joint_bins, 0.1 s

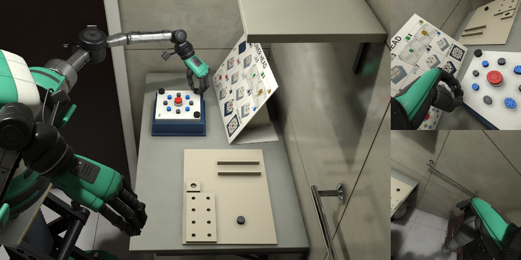R joints 128 49 -61 85 -95 116 -147, 439 -271 547, 0 0 -100, 100 0 0, 96, tips 15 -12 123, 21 106 124, 4 106 125, -13 107 122, -28 104 102. L joints 103 88 -109 56 130 -64 -67, 420 657 95, -2 0 -100, -92 40 2, 17, tips 15 -30 124, 24 -62 125, 6 -61 125, -10 -42 56, -22 -41 51. Torso joints 267. Base. Camera 665 -670 1154, -13 71 -69, 98 19 1

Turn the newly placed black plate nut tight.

127 128 128 129 128 128 128 255 128 128 128 128 128 128 128 128 128 128 128 128 128 128 128 129 111 112 100 147 108 99 5 128 128 128 128 128 128 128 128 128 128 128 128 128 128 128 129 128 128 128
